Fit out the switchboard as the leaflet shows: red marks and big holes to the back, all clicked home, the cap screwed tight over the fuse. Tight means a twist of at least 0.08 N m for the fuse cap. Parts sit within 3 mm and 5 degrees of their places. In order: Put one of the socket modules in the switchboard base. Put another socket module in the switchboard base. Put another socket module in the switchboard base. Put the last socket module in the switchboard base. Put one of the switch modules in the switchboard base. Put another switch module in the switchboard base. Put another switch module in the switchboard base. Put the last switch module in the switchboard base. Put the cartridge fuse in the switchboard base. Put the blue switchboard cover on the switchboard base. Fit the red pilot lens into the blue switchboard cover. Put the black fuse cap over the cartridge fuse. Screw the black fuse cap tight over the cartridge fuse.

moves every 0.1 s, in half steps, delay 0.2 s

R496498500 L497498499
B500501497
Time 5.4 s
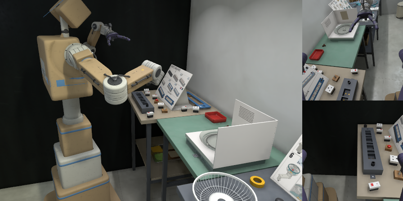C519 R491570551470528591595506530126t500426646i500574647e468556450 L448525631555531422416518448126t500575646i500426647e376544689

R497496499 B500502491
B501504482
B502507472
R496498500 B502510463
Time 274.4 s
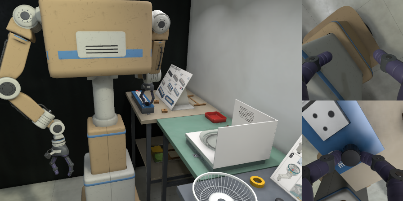C519 R498626605499600500593501464022t500478646i500516647e504562546 L395671470507598484405511528058t500538646i500463647e355559462

Rt500495500i500505500
R499498498t500493500i500510499
Rt500498500i500508499
Ri500505500
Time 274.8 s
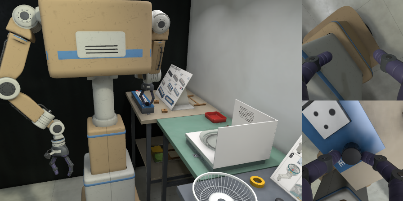C519 R498626604499600500594501465029t500474646i500520647e504562546 L395671470507598484405511528058t500538646i500463647e355559462

hold
hold
R502500499500492500500
R502500499500454500500
R501498497502412499500
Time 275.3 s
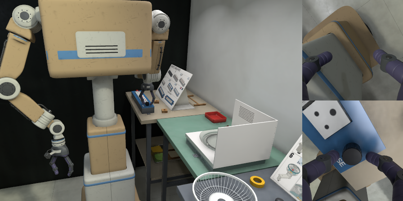C519 R497626605499600500594501465037t500473646i500527647e504562546 L395671470507598484405511528058t500538646i500463647e355559462

R501496497502392499500
R501498497500386500500
R502498499500386500500
R502498499501386502500
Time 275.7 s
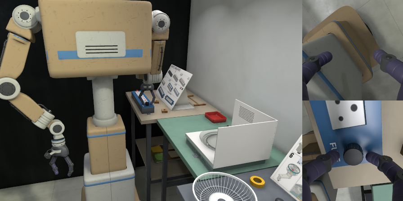C519 R497627605500600500599500517037t500473646i500527647e506563543 L395671470507598484405511528058t500538646i500463647e355559462

R501498497501386502500
R501498497501384502500
R501496497502384499500
R501498497502386499500
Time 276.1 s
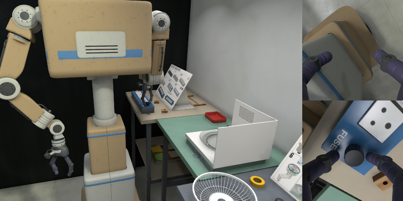C519 R497627605500600500554500584037t500473646i500527647e508564540 L395671470507598484405511528058t500538646i500463647e355559462

R502498499500386500500
R502498499500386500500
R502496499500388500500
R501498497500384500500
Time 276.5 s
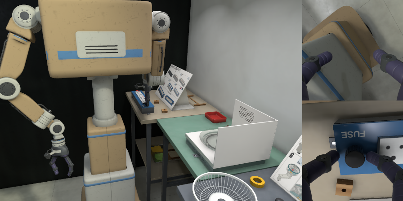C519 R497627605500600500473500596037t500473646i500527647e509564538 L395671470507598484405511528058t500538646i500463647e355559462

R499498498500384500500
R501498497500386500500
R502496499500388500500
R502498499500384500500
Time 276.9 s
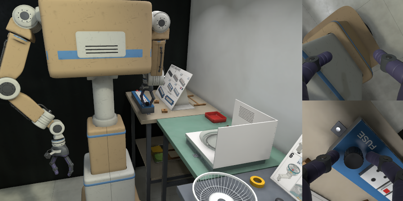C519 R497627605500600501411500545037t500473646i500527647e509564538 L395671470507598484405511528058t500538646i500463647e355559462

R499498498500384500500
R501498497500384500500
R502496499500384500500
R502498499500384500500
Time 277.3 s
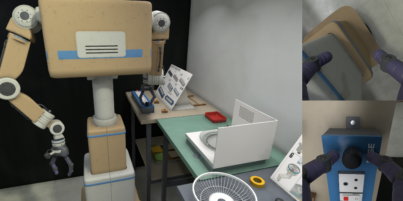C519 R497627605500600501406500465037t500473646i500527647e509564540 L395671470507598484405511528058t500538646i500463647e355559462

R501498497500386500500
R499498498500388500500e503494521
R501498497499384498500
R502496499499394498500e505494520
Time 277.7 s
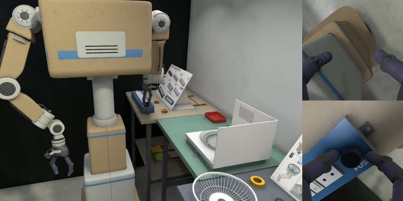C519 R497627605500600501463501407037t500473646i500527647e510563544 L395671470507598484405511528058t500538646i500463647e355559462

R502496499500430500500
hold
R501498497
hold
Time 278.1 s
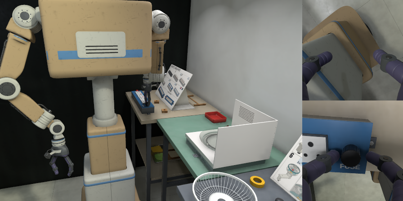C519 R497627605500600501533501405037t500473646i500527647e511562548 L395671470507598484405511528058t500538646i500463647e355559462

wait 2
Rt500505500i500494500
hold
Rt500505500i500494500
Rt500500499i500494500
